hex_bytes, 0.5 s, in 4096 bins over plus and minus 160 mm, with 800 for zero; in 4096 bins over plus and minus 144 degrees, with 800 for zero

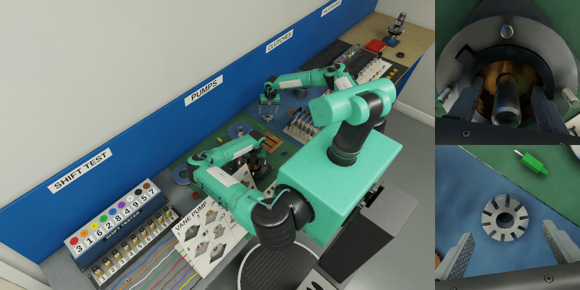R 281 1211 1262, 0 100 0, -100 0 3, 86. L 158 1223 874, 0 100 0, 99 0 -17, 61. Base. Camera 1273, -2 77 64, 100 2 0

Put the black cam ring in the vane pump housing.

80080080080080080037D803800850800800800622800800800
